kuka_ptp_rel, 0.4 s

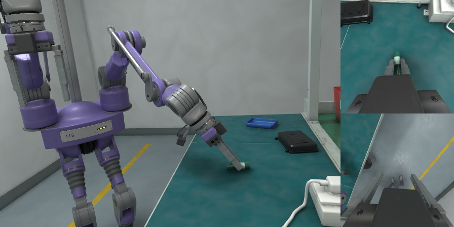R joints -2 39 72 0 82 22, 608 -157 284, 0 0 -100, -34 -94 0, 80. L joints 0 58 112 -32 64 66, 714 283 21, 33 47 -82, 83 -56 1, 18. Torso joints 284. Camera 1235 -172 365, -86 44 -25, 47 87 -11

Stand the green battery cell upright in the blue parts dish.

R: PTP_REL {A1 0.00, A2 0.05, A3 -0.01, A4 0.00, A5 0.01, A6 0.01}
L: PTP_REL {A1 4.49, A2 -6.32, A3 -3.56, A4 9.48, A5 -0.33, A6 0.47}
L: GRIP(14.8)
